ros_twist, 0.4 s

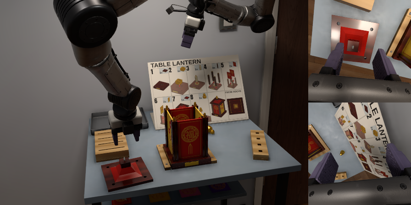R 364 -240 369, 34 -3 -94, 32 -94 14, 94. L 408 205 136, 22 -24 -95, -72 -69 0, 57. Base. Camera -89 939 593, 43 -82 -36, -89 -44 -6

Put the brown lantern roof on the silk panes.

right_twist: {linear: {x: 0.000, y: 0.000, z: 0.000}, angular: {x: 0.00, y: 0.00, z: 0.00}}
right_gripper: {position: 0.094}
left_twist: {linear: {x: 0.012, y: 0.018, z: -0.074}, angular: {x: 0.00, y: 0.00, z: 0.00}}
left_gripper: {position: 0.057}
cmd_vel: {linear: {x: 0.000, y: 0.000}, angular: {z: 0.000}}
